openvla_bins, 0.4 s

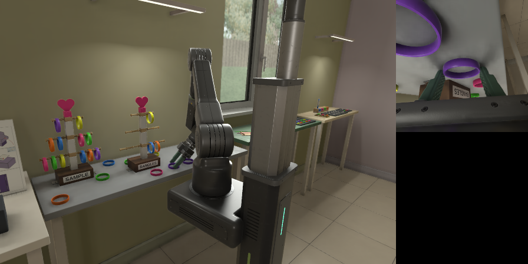R -128 168 1262, -65 76 -2, 33 26 -91, 60. Base. Camera 522, 3 -96 -27

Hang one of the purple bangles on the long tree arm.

129 104 126 111 134 136 127 128 128 128
